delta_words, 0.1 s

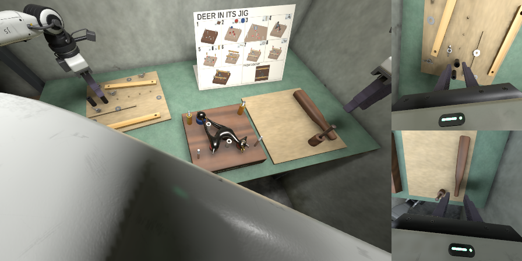R 506 378 314, 0 100 0, 98 0 22, 44. L -402 461 464, 0 100 0, 66 0 -76, 34. Base. Head 25 59. Camera 541, 0 86 51, 100 0 0

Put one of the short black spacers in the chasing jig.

R right 0 L right 1 down 15 tipaway 0 B500500500
